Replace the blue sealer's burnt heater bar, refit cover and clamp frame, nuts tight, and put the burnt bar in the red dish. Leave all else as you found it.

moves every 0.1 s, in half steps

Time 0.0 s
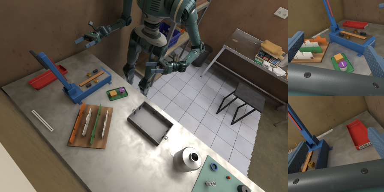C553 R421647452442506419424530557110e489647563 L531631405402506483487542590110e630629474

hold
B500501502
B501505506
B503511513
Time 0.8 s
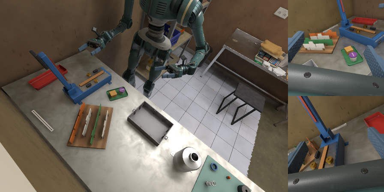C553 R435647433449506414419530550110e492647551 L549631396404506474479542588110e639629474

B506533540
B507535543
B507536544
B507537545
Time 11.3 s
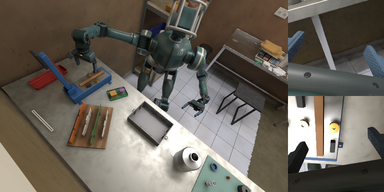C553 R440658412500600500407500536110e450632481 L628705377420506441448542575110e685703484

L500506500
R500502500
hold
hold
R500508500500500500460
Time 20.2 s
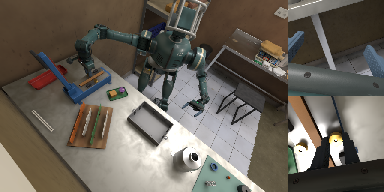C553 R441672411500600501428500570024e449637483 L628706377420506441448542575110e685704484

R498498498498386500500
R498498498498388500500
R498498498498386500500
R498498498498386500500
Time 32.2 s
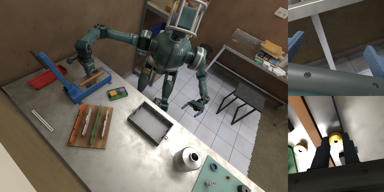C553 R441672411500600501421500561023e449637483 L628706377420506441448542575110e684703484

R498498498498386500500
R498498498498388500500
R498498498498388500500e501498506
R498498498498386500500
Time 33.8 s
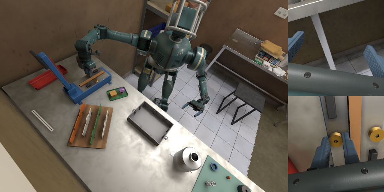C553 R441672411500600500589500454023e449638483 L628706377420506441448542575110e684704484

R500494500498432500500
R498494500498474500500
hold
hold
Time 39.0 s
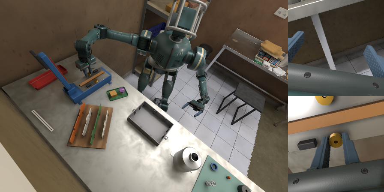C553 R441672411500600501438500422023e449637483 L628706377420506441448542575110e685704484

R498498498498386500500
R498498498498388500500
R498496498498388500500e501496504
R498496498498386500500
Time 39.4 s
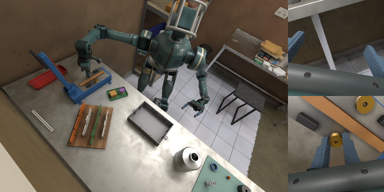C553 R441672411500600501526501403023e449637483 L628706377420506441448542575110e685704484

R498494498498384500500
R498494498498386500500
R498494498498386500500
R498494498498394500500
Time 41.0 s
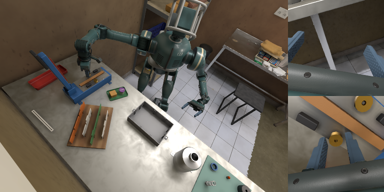C553 R440671411499600500503500400033e449637483 L628706377420506441448542575110e685704484

R500500500500614500500e500494502
R500500500500612500500
R500500500500614500500
R500502500500614500500
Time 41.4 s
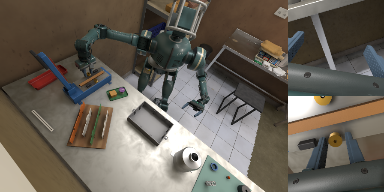C553 R440671411500600500429500430033e449637483 L628706377420506441448542575110e685704484

R500502500500614500500
R500500500500614500500
R500500500500614500500
R500500500500612500500e501494504
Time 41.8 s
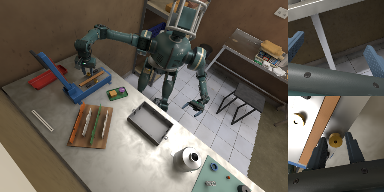C553 R440671411500600500400500496033e449637483 L628706377420506441448542575110e685704484

R500502500500612500500
R500500500500614500500
R500502500500614498500
R500500500500614500500
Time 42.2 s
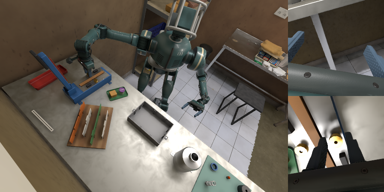C553 R440672411500600500437500578033e449637483 L628706377420506441448542575110e684704484

R500500500500614500500
R502500500500614500500
R500500500500612500500e501494504
R500500500500614500500
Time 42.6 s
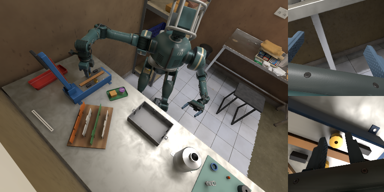C553 R440672411500600500516501599033e449637484 L628706377420506441448542575110e684704484

R500500500500614500500
R500502500500612498500
R500502500500614498500
R500500500500614500500
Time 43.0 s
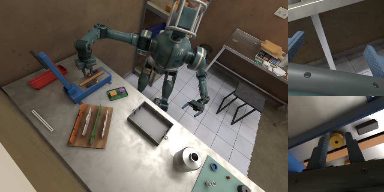C553 R440672411500600499584501555033e449637484 L628706377420506441448542575110e684704484

R500500500502600500467
R500500500500520500500
R500500500500438500500e501496504
R498500500500394500500
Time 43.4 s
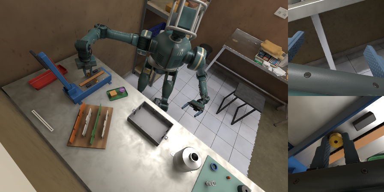C553 R441672411500600500583500556024e449637484 L628706377420506441448542575110e684704484

R498500500500386500500
R498500500500384500500
R498500500498384500500
R498500500498386500500
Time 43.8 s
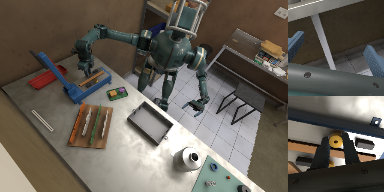C553 R441672411501600500513500599024e449637483 L628706377420506441448542575110e684704484

R498500498498386502500e500496502
R498500498498386502500
R498500498498386500500
R498500498498386500500
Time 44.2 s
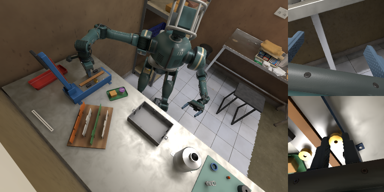C553 R441672411500600501436500577024e449637483 L628706377420506441448542575110e684703484

R498500498498386500500
R498500498498386500500
R498500498498386502500
R498498498498388502500e501496504
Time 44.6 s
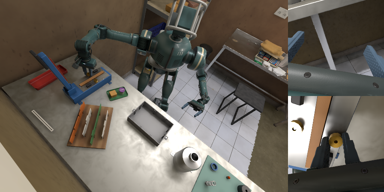C553 R441672411500600500400500504024e449638483 L628706377420506441448542575110e684703484

R498498498500386500500
R500498498500386500500
R500500498498386500500
R500500498498386500500
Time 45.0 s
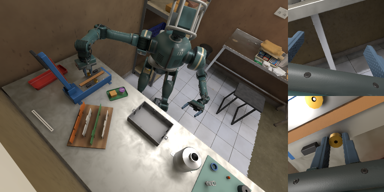C553 R440672411500600500430500429024e449637483 L628706377420506441448542575110e684703484

R500500500498386500500
R500500500500386502500e501498504
R500500500500386502500
R500498498500386500500
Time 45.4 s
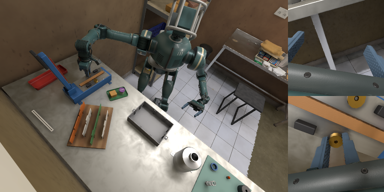C553 R440672411499600500506500400024e449637483 L628706377420506441448542575110e684703484

R500498500500386500500
R500496500500386500500
R500498500500386500500e502492500
R500498500500386500500
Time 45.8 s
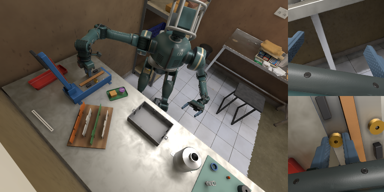C553 R440671411500600500578500437024e449637483 L628706377420506441448542575110e685704484

R500496500500394502500
R500498500500432502500
R500500500500476500500
hold
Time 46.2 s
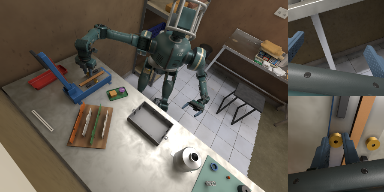C553 R440671411499600500596501473024e449637483 L628706377420506441448542575110e685704484

hold
R500492500500508500500
R500480500500514500500
R498470500500520500500
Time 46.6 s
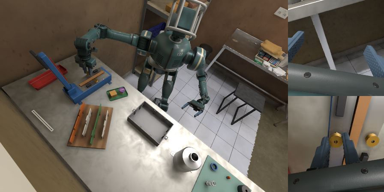C553 R440668411499600499594500467024e449636483 L628706377420506441448542575110e685704484

R494466499500526500500
R482470500500532500500
R465474501500536500500
R453486501500536500500
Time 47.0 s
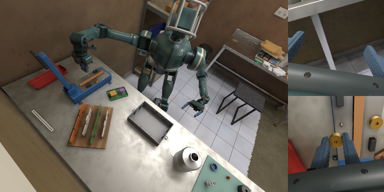C553 R435662411500600499584500445024e450634481 L628706377420506441448542575110e685704484

R449494500500538500500
R449500500500538500500
R449500500500538502500
R449500500500538502500
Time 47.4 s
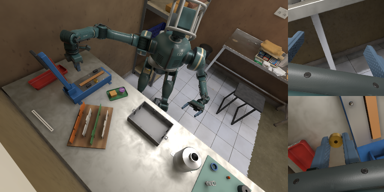C553 R424662411500600500565500424024e450633478 L628706377420506441448542575110e685704484

R449500500500536500500
R449504500500536500500
R451510499500538502500
R457520500500538502500
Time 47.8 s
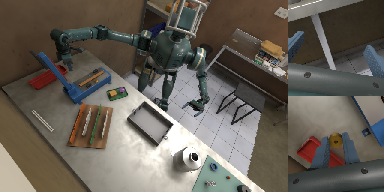C553 R414663411500600500541500409024e451632473 L628706377420506441448542575110e685704484

R464530501500538500500
R474540501500538500500
R482546500500536500500
R490550500500536502500
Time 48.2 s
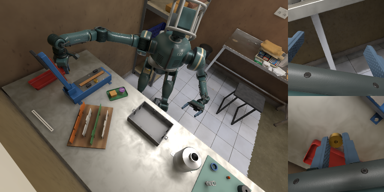C553 R409672411500600500515500401024e451634470 L628706377420506441448542575110e685704484

R496550501500538500500
R498550500500538500500
R498550500500536500500e498510513
R500546500500532500500
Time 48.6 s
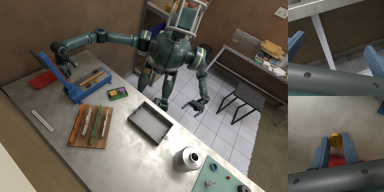C553 R408683411499600501488501401024e450637472 L628706377420506441448542575110e685704484

R500538500498528500500
R500530500498516500500
R500520500500506500500
R502512500
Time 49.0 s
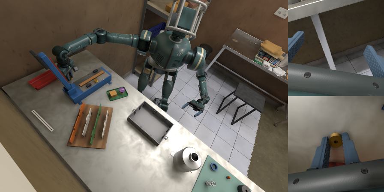C553 R408689411500600500478500403024e450639473 L628706377420506441448542575110e685704484

R502506500500500500512
R500502500
hold
hold
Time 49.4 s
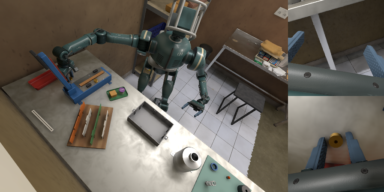C553 R408690411500600500477500403036e450640474 L628706377420506441448542575110e685704484

hold
hold
R500488500500506500500
R500474500500512500500
R500452500500522500500
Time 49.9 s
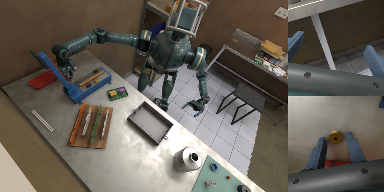C553 R408686411500600500472500404036e450639473 L628706377420506441448542575110e685704484

R500438500500530500500
R504428499500536500500
R508428498500538500500
R521434494500536500500
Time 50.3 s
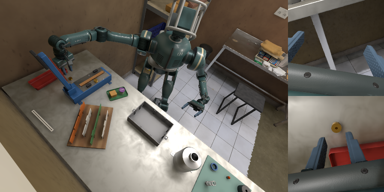C553 R409671411500600500447500415036e451634471 L628706377420506441448542575110e685704484

R539444490500536500500
R555466487502536500500
R566484485502538498500
R572496482500538498500
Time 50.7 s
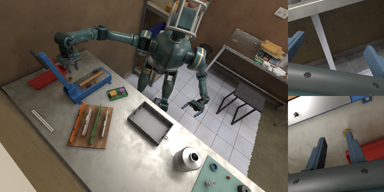C553 R420665408500600501429500430036e451633473 L628706377420506441448542575110e685704484

R572498482500536500497
R574500482500536500500e500496508
R572500482500538498500
R572500484500538498500
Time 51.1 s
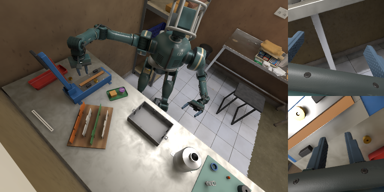C553 R437664404500600500411500454033e451632474 L628706377420506441448542575110e685704484

R572502484500538498500
R572504482500538500500
R568510483500536500500
R549522489500530498500
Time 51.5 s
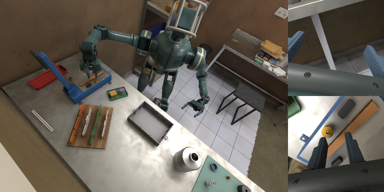C553 R450665401499600500403499476033e451632473 L628706377420506441448542575110e685704484

R529532494500524498500
R512532498500514498500
R504524497500512500500
R498512500500542500500
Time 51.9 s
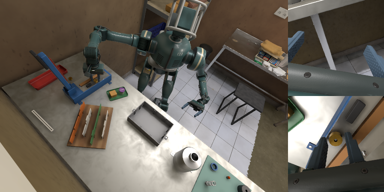C553 R454672400500600500400500493033e451634473 L628706377420506441448542575110e685704484

R498504500500576500500
R500500500500596500500e500494502
R500500500502600500500
R500498500500600500500
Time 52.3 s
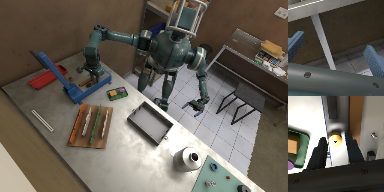C553 R454672400500600500418500558033e451634473 L628706377420506441448542575110e685704484

R500500500500600500500
R500500500500600500500
R500500500500600500500
R500500500500600500500e500494502
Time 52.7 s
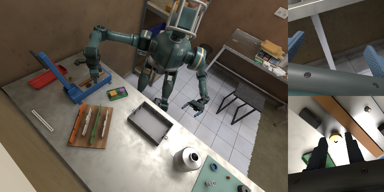C553 R454672400500600500469500595033e450634474 L628706377420506441448542575110e685704484

R500500500500600498500
R500500500500600498500
R500502500502598500500
R500500500502600500500
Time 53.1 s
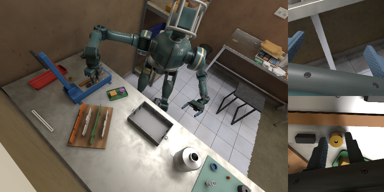C553 R454672400500600500549500587033e450634474 L628706377420506441448542575110e685704484

R500500500500600500500e500496502
R498500500500598500500
R500500500500592500500
R500500500500560500500
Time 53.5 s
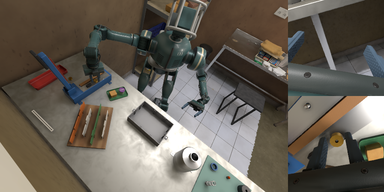C553 R454672400500600499593501537033e450633474 L628706377420506441448542575110e685704484

R500500500
hold
R500500500500500500468
hold
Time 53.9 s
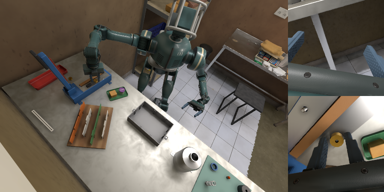C553 R454672400500600499594501533028e450633474 L628706377420506441448542575110e685704484

hold
R498500498500500500500
hold
hold
R498500498500454500500
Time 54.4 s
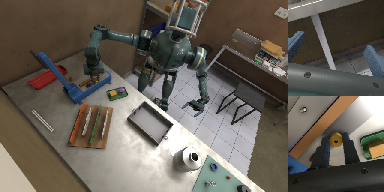C553 R454672400500600500594500533024e450633474 L628706377420506441448542575110e685704484

R498498498500408500500e500498502
R498498498500386500500
R498498498500386500500
R500498498500384500500
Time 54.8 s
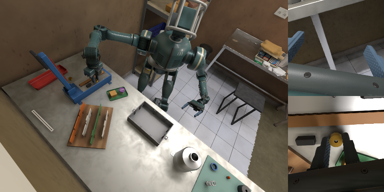C553 R454672400500600500538500592024e450633474 L628706377420506441448542575110e684704484

R500498500498386500500e500498500
R500498500498386500500
R500498500498386500500
R500498500498386500500
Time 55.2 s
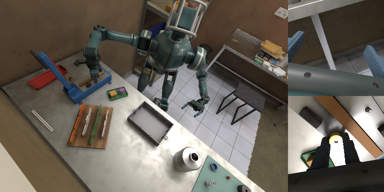C553 R454672400500600500457500590024e450634473 L628706377420506441448542575110e684704484

R500498500498386500500
R498498500498386500500e500498502
R498498500498386498500
R498498502498386498500
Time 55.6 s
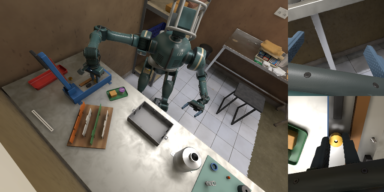C553 R454672400500600501404500528024e451634473 L628706377420506441448542575110e685704484

R498498502500386498500
R498498502500388500500
R498498502500386500500e500494502
R498498502500388500500
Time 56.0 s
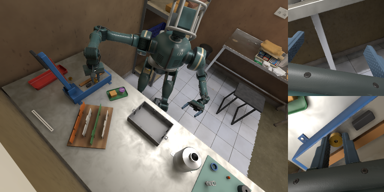C553 R454672400500600500414500448024e451634473 L628706377420506441448542575110e685704484

R496498501500388500500
R496498501500386500500
R496498501500388500500
R496498501500388500500
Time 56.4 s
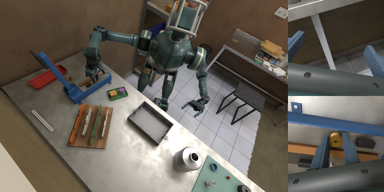C553 R454672400500600500480500402024e450635473 L628706377420506441448542575110e685704484

R496498501500388500500
R496496501498386500500e500496500
R496496501498388500500
R496494501498388500500
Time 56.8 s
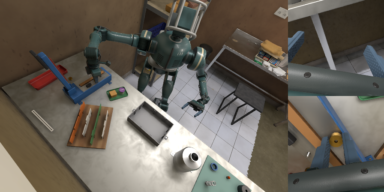C553 R454672400500600500559501419024e450635473 L628706377420506441448542575110e685704484

R496494499498386500500
R496494499498386500500
R496494499498394500500e500496502
R498494498498432498500
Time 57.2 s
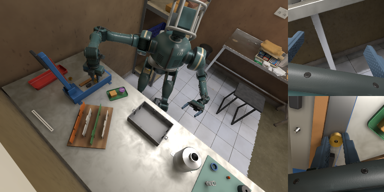C553 R454672400499600500599501485024e450635473 L628706377420506441448542575110e685704484

hold
hold
hold
R498494498498546500510
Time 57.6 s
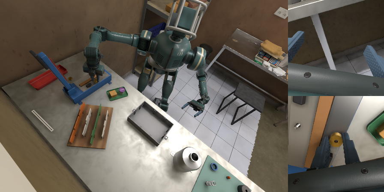C553 R454672400500600500599500486024e450635473 L628706377420506441448542575110e685704484

R498494498498594500509
R498494498500614500500
R500502500500616498500
R500502500500614498500e500494502
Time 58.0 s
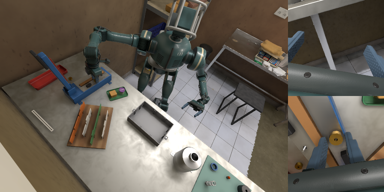C553 R454671400500600500557500418033e450635473 L628706377420506441448542575110e685704484

R500500502500614500500
R500500500500612500500
R500502500500612500500
R500502500500614500500
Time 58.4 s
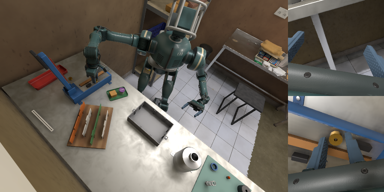C553 R454671400499600500489500401033e450635473 L628706377420506441448542575110e685704484

R502500500500614500500
R502500500500614500500e500494502
R500500502500612498500
R500500500500614498500
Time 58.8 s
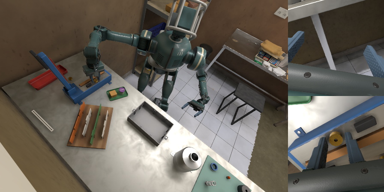C553 R454671400500600500413500450033e450634473 L628706377420506441448542575110e684704484

R500502500502614500500
R500502500502614500500
R500500500500614500500e500494502
R500500500500614500500
